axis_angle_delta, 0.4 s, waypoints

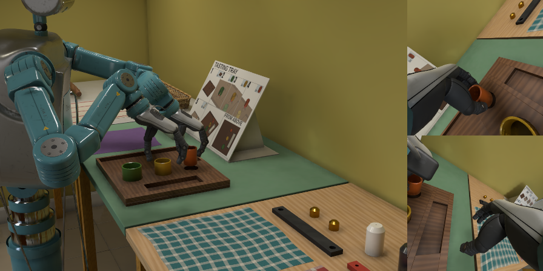R 418 -301 930, 0 1 -100, 96 -30 0, 66, tips 15 6 124, 21 87 125, 4 88 126. L 512 -116 874, 0 0 -100, -100 0 0, 35, tips 15 -18 124, 21 -68 125, 4 -67 125. Base. Camera 330 -1631 1400, 14 95 -30, 99 -15 -2

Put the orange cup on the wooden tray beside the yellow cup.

right position: 0.0 0.0 0.0; gripper: 6.6; thumb: 0.0 0.0 0.0; index: 0.0 0.0 0.0; middle: 0.0 0.0 0.0
left position: 0.1 -0.1 -0.5; rotation: -0.98 0.18 0.00 0.5; gripper: 2.0; thumb: 0.0 -1.4 -0.3; index: -0.1 0.8 -0.2; middle: 0.1 0.5 -0.2
base: 0.0 0.0 0.0
